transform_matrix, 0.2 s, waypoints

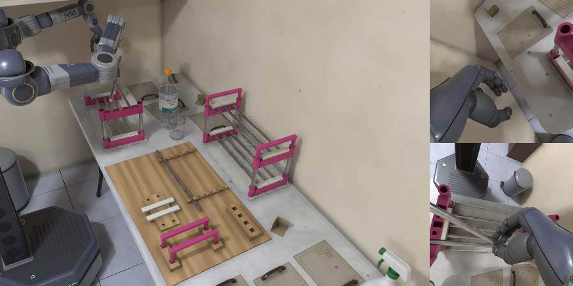R 489 100 1039, 35 -18 -92, -82 42 -39, 9, tips 15 35 125, 24 58 126, 7 59 125, -10 43 55, -22 42 51. L 524 532 974, -41 0 -91, -91 0 41, 28, tips 15 -25 124, 24 -68 125, 7 -68 126, -10 -40 66, -21 -40 59. Base. Camera 61 -1446 1868, 43 67 -61, 86 -50 6
right matrix: -0.460 -0.817 0.348 0.489 -0.888 0.423 -0.181 0.100 0.001 -0.392 -0.920 1.039; gripper: 0.009; thumb: 0.015 0.035 0.125; index: 0.024 0.058 0.126; middle: 0.007 0.059 0.125; ring: -0.010 0.043 0.055; little: -0.022 0.042 0.051
left matrix: 0.002 -0.914 -0.407 0.524 -1.000 -0.001 -0.002 0.532 0.001 0.407 -0.914 0.974; gripper: 0.028; thumb: 0.015 -0.025 0.124; index: 0.024 -0.068 0.125; middle: 0.007 -0.068 0.126; ring: -0.010 -0.040 0.066; little: -0.021 -0.040 0.059
base: 0.000 0.000 0.000

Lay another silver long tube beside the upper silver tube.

right matrix: -0.308 -0.872 0.380 0.482 -0.952 0.282 -0.123 0.129 0.000 -0.400 -0.917 1.018; gripper: 0.000; thumb: 0.016 0.045 0.122; index: 0.023 0.052 0.124; middle: 0.006 0.056 0.124
left matrix: 0.002 -0.914 -0.407 0.524 -1.000 -0.002 -0.001 0.532 0.000 0.407 -0.914 0.974; index: 0.024 -0.068 0.126; middle: 0.007 -0.068 0.125; ring: -0.010 -0.041 0.066; little: -0.022 -0.040 0.059
